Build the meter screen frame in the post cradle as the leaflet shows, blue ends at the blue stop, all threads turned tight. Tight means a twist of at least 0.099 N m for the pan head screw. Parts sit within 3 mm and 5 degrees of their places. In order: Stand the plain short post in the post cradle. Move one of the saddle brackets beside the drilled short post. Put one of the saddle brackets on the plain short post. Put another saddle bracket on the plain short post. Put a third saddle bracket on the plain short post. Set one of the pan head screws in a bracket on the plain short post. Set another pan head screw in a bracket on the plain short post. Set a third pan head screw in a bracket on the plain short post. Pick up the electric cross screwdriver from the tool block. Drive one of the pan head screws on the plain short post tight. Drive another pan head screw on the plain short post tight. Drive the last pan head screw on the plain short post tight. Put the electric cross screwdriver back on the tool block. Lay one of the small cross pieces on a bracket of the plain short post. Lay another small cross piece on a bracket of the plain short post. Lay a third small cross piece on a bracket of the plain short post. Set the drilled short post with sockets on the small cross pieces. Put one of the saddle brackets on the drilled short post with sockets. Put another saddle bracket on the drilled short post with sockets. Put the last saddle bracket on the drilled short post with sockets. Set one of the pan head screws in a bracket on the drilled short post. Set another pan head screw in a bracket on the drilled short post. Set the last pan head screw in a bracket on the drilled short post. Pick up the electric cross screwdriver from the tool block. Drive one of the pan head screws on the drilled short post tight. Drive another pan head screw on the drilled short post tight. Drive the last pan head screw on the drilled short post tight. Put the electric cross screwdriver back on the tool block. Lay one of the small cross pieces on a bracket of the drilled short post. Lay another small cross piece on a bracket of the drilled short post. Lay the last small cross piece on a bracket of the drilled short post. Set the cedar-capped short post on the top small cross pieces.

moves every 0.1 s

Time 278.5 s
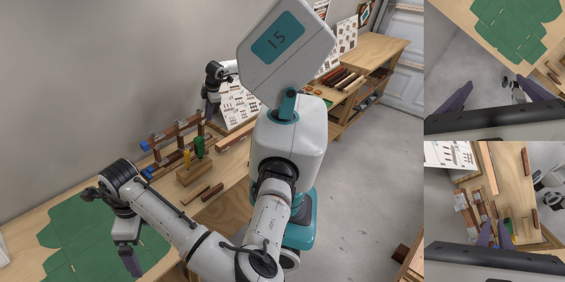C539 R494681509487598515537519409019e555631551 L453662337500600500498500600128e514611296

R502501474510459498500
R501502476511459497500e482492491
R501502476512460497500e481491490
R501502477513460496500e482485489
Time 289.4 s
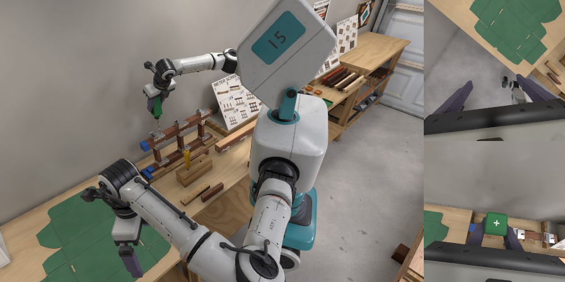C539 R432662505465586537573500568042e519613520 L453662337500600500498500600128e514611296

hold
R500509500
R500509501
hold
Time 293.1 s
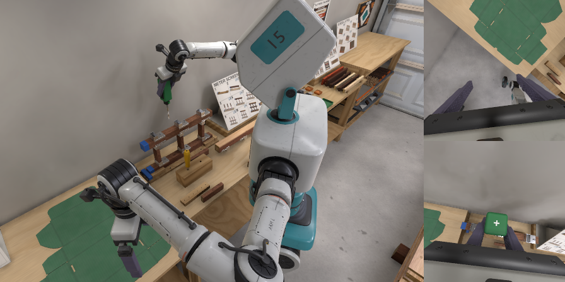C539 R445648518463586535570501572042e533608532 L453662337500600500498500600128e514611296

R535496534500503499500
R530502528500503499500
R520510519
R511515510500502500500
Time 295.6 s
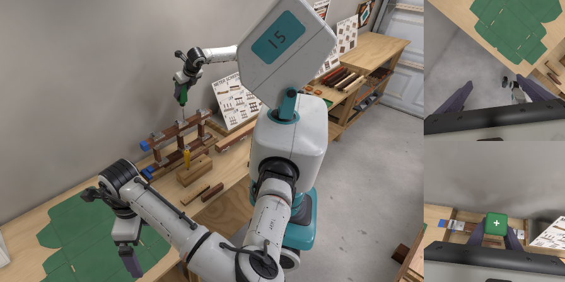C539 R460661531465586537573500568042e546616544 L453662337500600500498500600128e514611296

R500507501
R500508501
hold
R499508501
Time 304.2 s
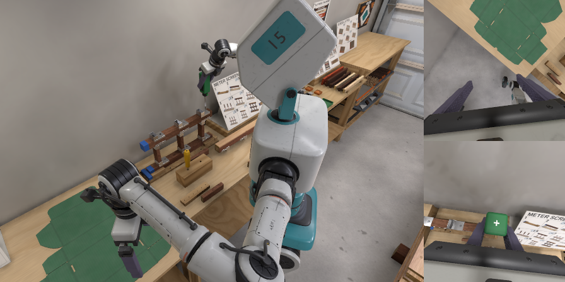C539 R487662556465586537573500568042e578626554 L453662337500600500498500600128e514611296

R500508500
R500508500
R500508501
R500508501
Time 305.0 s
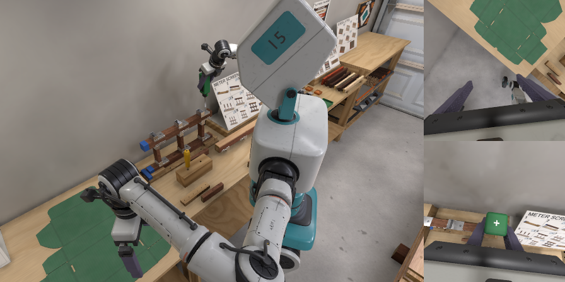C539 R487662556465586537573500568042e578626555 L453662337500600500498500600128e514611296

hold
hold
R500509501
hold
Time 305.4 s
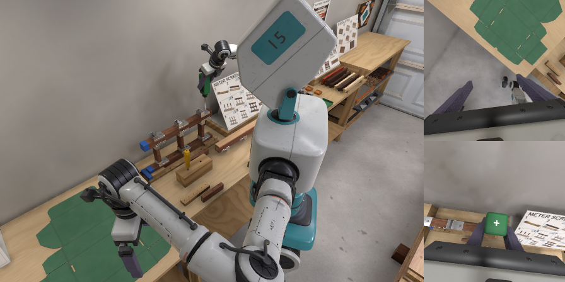C539 R487663556465586537573500568042e579627555 L453662337500600500498500600128e514611296

hold
R500509501
hold
hold
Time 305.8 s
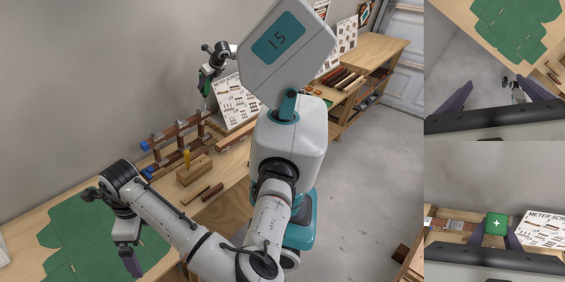C539 R487663556465586537573500568042e579627555 L453662337500600500498500600128e514611296

R500508501
hold
hold
hold
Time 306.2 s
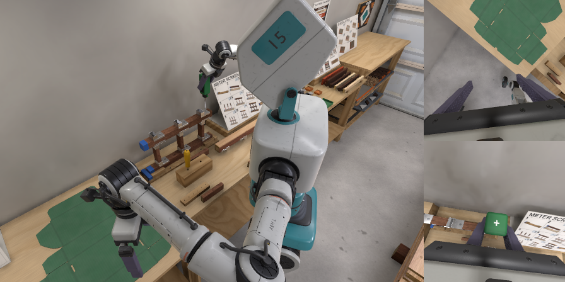C539 R487663556464586536571500570042e579627555 L453662337500600500498500600128e514611296

hold
hold
hold
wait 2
R500504501499502500500
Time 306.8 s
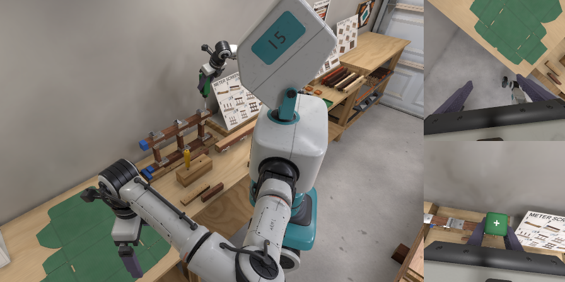C539 R487663556464586536571500570042e579627555 L453662337500600500498500600128e514611296

R500501501499501500500e501495499
R500499501500499500500e502495499
R500498500500498500500e501500500
R500497500500497500500e500501500
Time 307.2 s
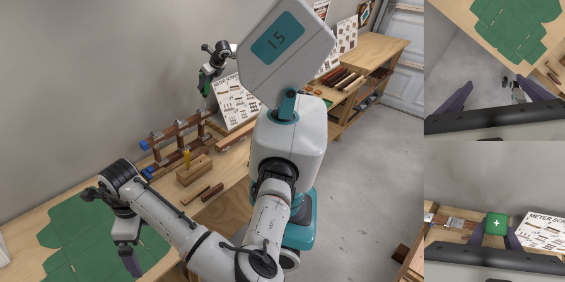C539 R487663556464586535570500572042e580626554 L453662337500600500498500600128e514611296

R499496500
R500495500500498500500
R500493499500498500500
R500488499
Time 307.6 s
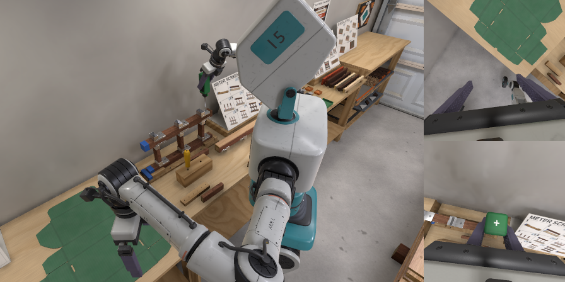C539 R487663556463587534567500574042e580626555 L453662337500600500498500600128e514611296

R500485498
R500479494
R500474487
R498479471500501501500
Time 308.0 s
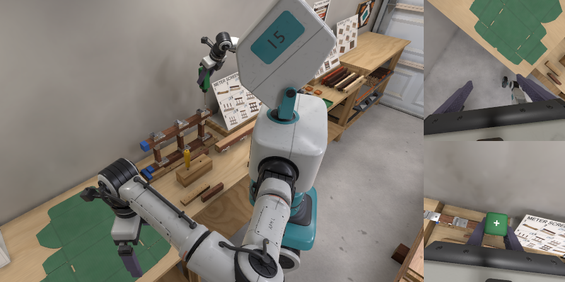C539 R487653553463587533567500574042e578623554 L453662337500600500498500600128e514611296

R496490457500502500500
R495500446501502500500e474482493
R494509440500502500500e470481490
R495516439500502500500
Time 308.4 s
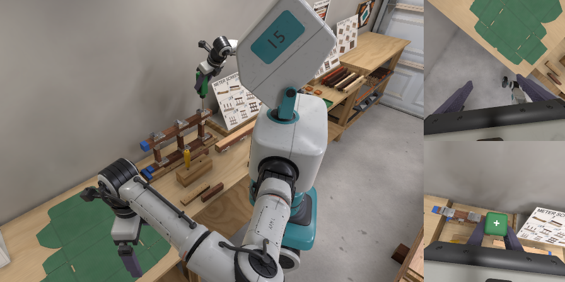C539 R484653531463586536569500572042e566616551 L453662337500600500498500600128e514611296

R495521440499502500500
R495528443499502500500
R496535448
R497545457499501500500e462503482
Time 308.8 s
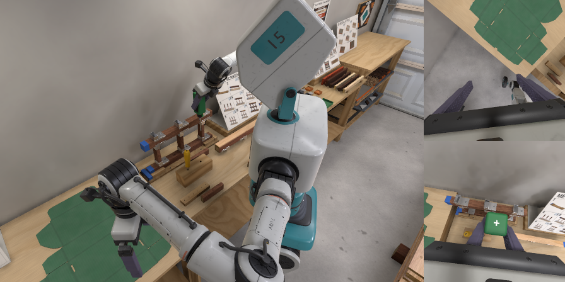C539 R482663509464586537571500570042e548612544 L453662337500600500498500600128e514611296

R497552467499501500500e466510484
R498554479e474517490
R500551489
R500541495499500500500
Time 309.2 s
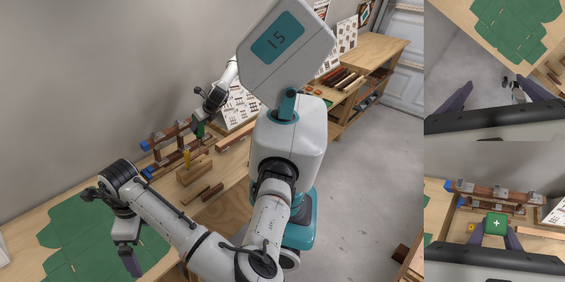C539 R480688497465586537572500569042e536619539 L453662337500600500498500600128e514611296

R501530498
R501518500
R500508500
R500503500
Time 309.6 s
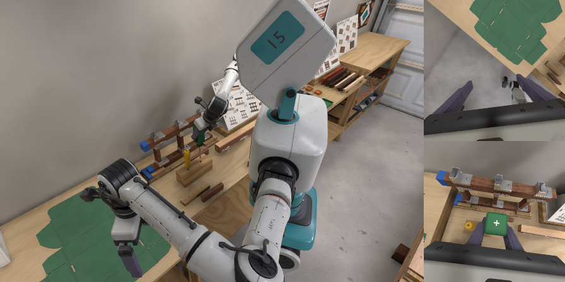C539 R480697496465586536572500569042e534623539 L453662337500600500498500600128e514611296

hold
hold
R500499500
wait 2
R500504500
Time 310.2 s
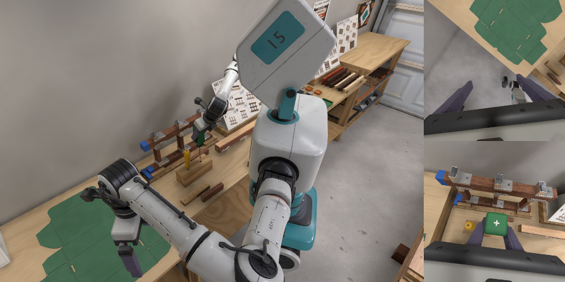C539 R480698496465586536572500569042e534624539 L453662337500600500498500600128e514611296

R500508500
R500510500
R500509500
R501508500
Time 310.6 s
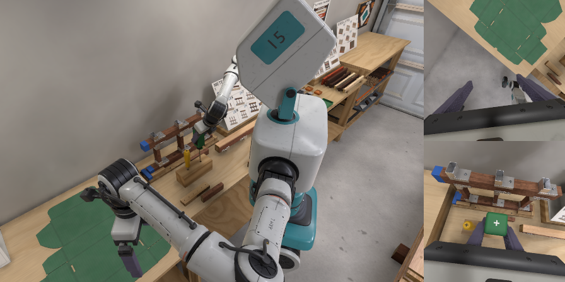C539 R480702496465586537572500569042e533626539 L453662337500600500498500600128e514611296

R501506500
R500503500
hold
hold
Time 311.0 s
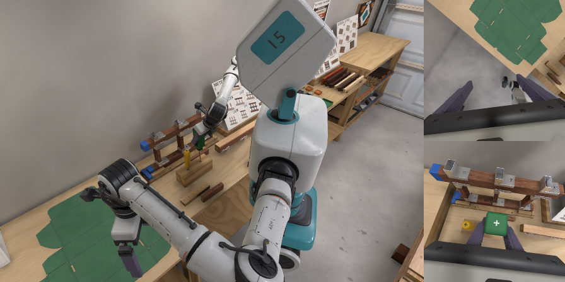C539 R480704496465586536572500569042e532627539 L453662337500600500498500600128e514611296

R500502499
R500506499
R500510500
R500513500
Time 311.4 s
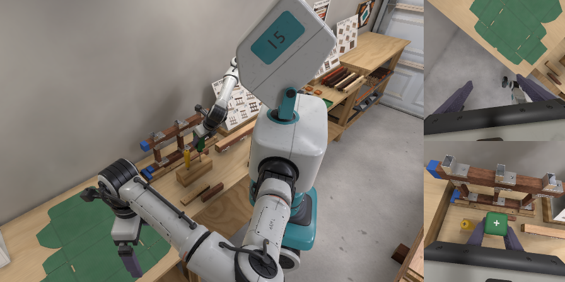C539 R480708496465586536572500569042e532629539 L453662337500600500498500600128e514611296

R500516500
R500518500
R500518500
R500516500
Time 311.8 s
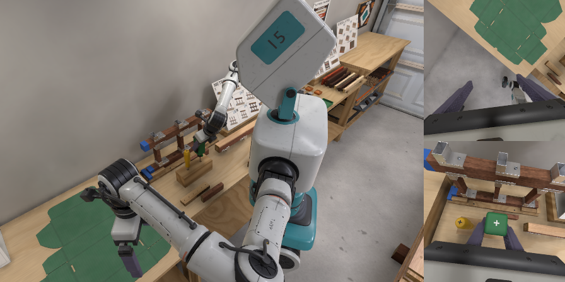C539 R480716496465586536572500569042e531633538 L453662337500600500498500600128e514611296

R500511500
R500506500
R500502500
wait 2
R500501500500500500518
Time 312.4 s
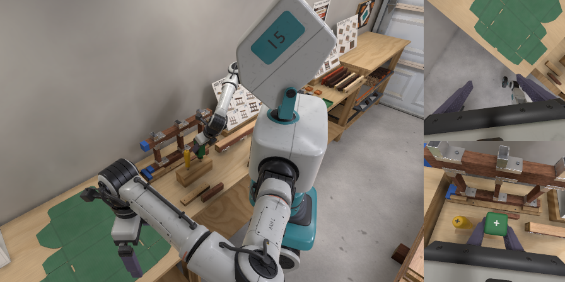C539 R480718496465586536572500569042e530635538 L453662337500600500498500600128e514611296

hold
hold
hold
hold
hold
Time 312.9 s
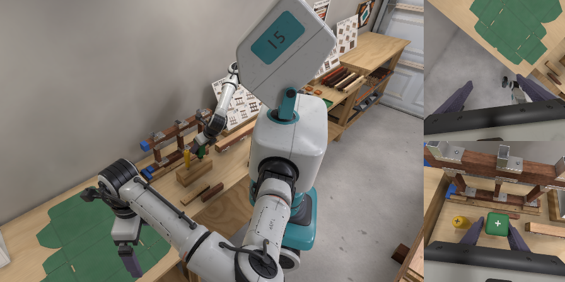C539 R480718496465586536572500569060e530635538 L453662337500600500498500600128e514611296

R500500500
hold
hold
R502494498
R505488495
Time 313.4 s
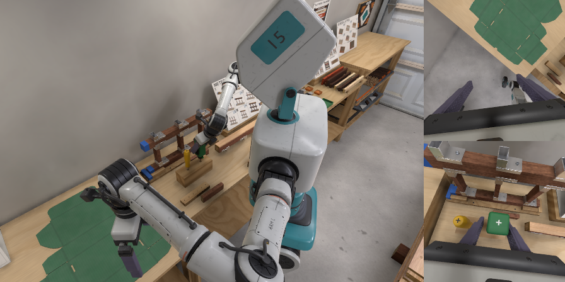C539 R481717496465586536572500569060e530635538 L453662337500600500498500600128e514611296

R508479491e498486497
R511472489
R514463486
R515457485499501500500
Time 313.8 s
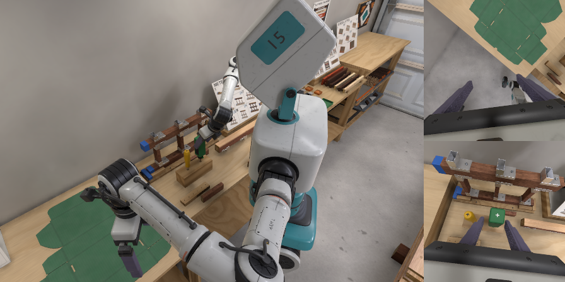C539 R486703490465586536572501569060e529628536 L453662337500600500498500600128e514611296

R509458492496505502500
R501463503491509505500
R495473518484515508500
R491482530479520509500
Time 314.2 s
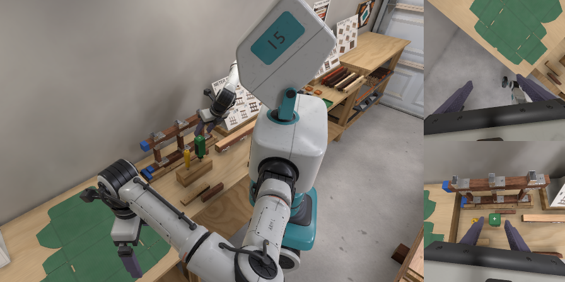C539 R486688494462589527582519554060e539622542 L453662337500600500498500600128e514611296

R491493538476523509500
R494502541474524509500
R500509542473524508500
R504513541473524506500
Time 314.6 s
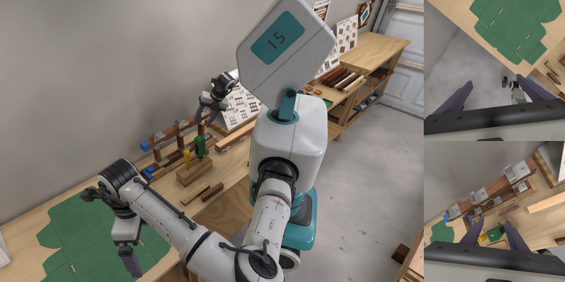C539 R485689509457590508590541515060e569632554 L453662337500600500498500600128e514611296

R509518539473524504500
R513522536473524502500
R518526533473524500500
R521530529473522498500
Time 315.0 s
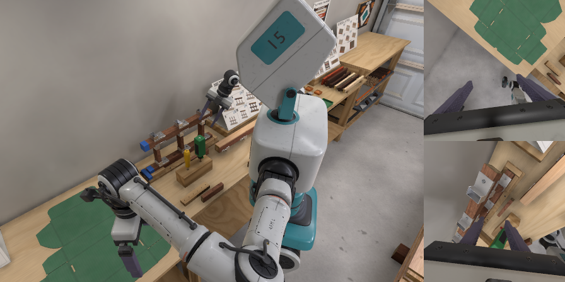C539 R492700527453587485583538459060e594638554 L453662337500600500498500600128e514611296

R523537522474521497500
R522542515476519496500
R515545506482514496500
R506545498488510497500
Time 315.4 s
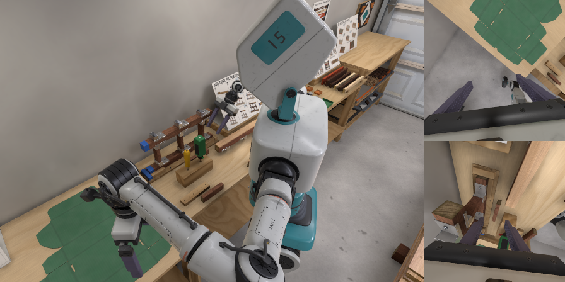C539 R499719532451582470570516430060e604640551 L453662337500600500498500600128e514611296

R498538492494505498500
R493527491498502499500
R493516494
R495508497
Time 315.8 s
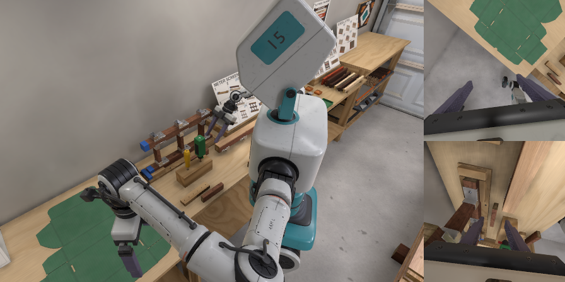C539 R497729529451581468568512428060e598641553 L453662337500600500498500600128e514611296

R498503499
R499501499
hold
hold
hold
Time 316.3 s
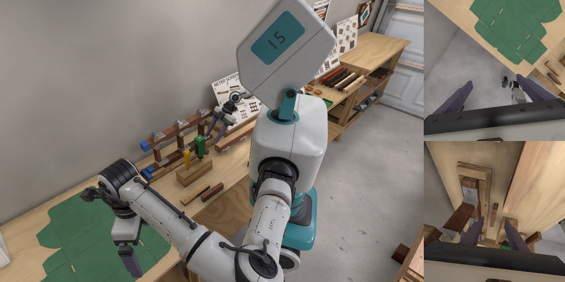C539 R496730528451581468568513428060e597642553 L453662337500600500498500600128e514611296

R498504499500500500474
R494509497
R489518494e480503504
R485524491e472504504
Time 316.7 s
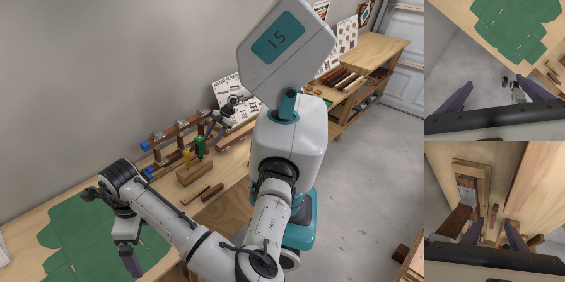C539 R493736527451581468568512428060e592643554 L453662337500600500498500600128e514611296

R482528490500501500500
R483529489
R486525490
R489518493
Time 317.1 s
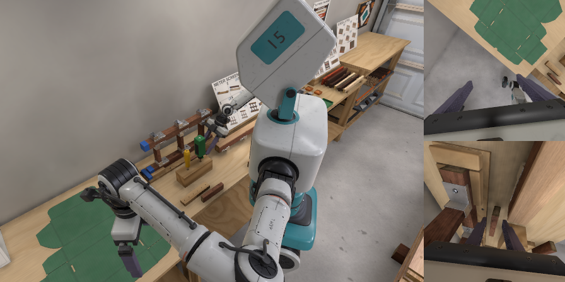C539 R487746523451581468568512427045e579647555 L453662337500600500498500600128e514611296

R494510496
R497505498
hold
R500501500
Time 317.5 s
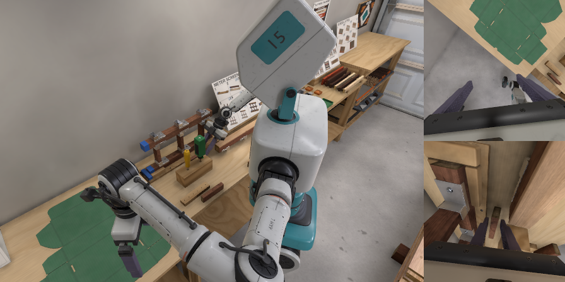C539 R485749521451581468567512427034e576648555 L453662337500600500498500600128e514611296

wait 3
R499500500500500500466
hold
R500500500
hold
hold
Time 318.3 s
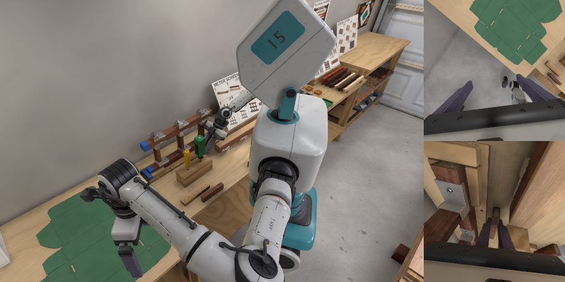C539 R485749521451581468567512427018e576648555 L453662337500600500498500600128e514611296

hold
R500496500
R500490500
R499481499502498501500
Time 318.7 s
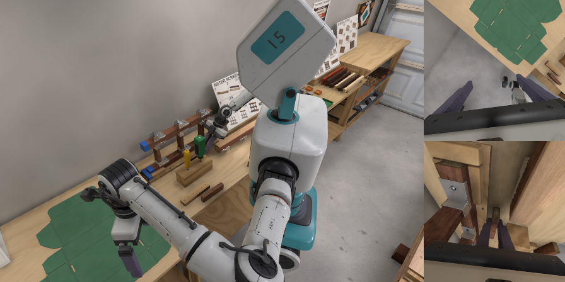C539 R485746521451581469568512427018e577647555 L453662337500600500498500600128e514611296

R498471497506496503500
R496466495512493505500
R494466492519489507500
R491466491524486508500
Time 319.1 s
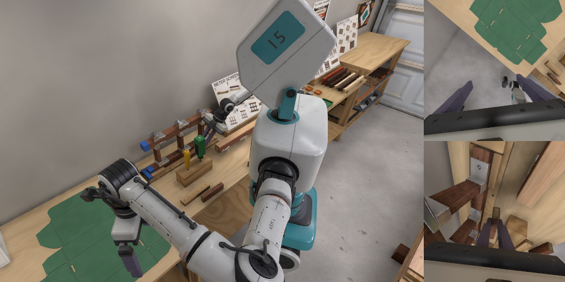C539 R483732519448583481575533442018e581643555 L453662337500600500498500600128e514611296

R488465490529484509500
R486464489533482508500
R485463489535482506500e469490499
R484463489535482503500e458487495
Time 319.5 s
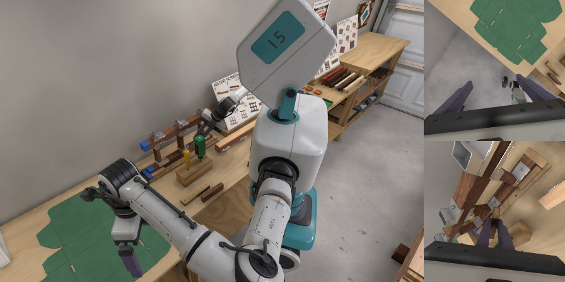C539 R477716514442581507580559487018e574640555 L453662337500600500498500600128e514611296

R484463489536483500500e450483492
R484463488536483498500e442478484
R482462487535484495500
R481462487535486493500
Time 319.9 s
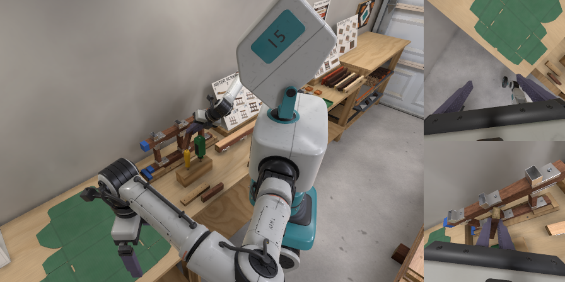C539 R469699509441573534580547538018e550630549 L453662337500600500498500600128e514611296

R479461486534487492500
R477458485532488491500
R475455484529490490500
R472453482524493490500
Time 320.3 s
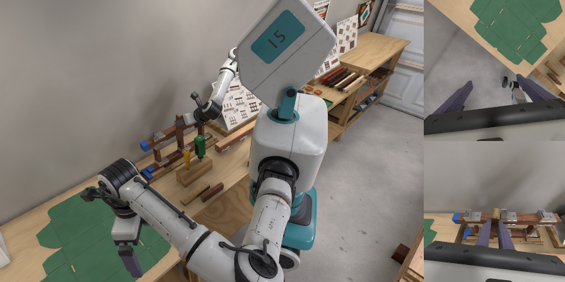C539 R459681502443561556575511565018e528617532 L453662337500600500498500600128e514611296

R467452481515496494500
R463452481508497497500
R461456484
R460463487
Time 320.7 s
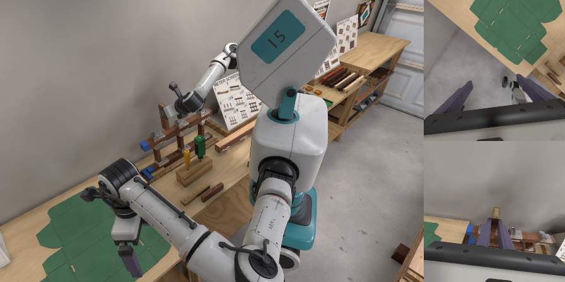C539 R442661495445558560574499568018e520607517 L453662337500600500498500600128e514611296

R463476493
R468490498
R476508503
R484522505
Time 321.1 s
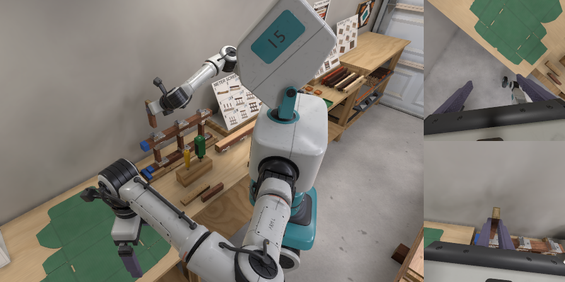C539 R430659495445558560574500568018e516607510 L453662337500600500498500600128e514611296

R492526504
R498522501
R501513500
R500506500
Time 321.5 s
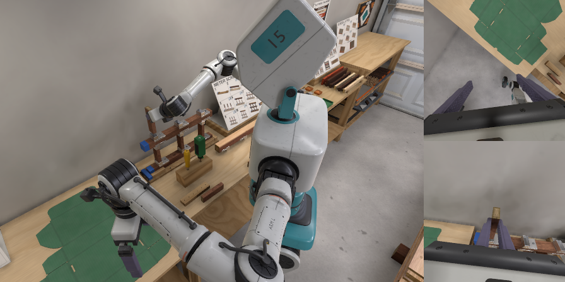C539 R429667495444557560573500568018e514612511 L453662337500600500498500600128e514611296

hold
R500502500
hold
hold
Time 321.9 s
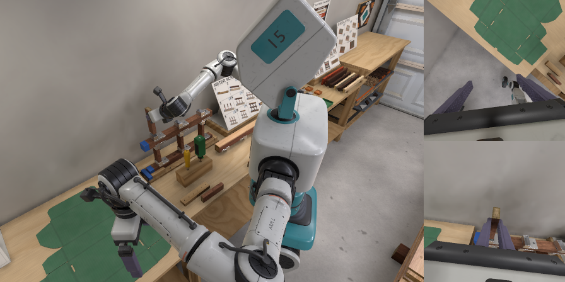C539 R429668495444557560573500568018e514612511 L453662337500600500498500600128e514611296

hold
R500503500
R501508499501500501500
R501512499
R500513500
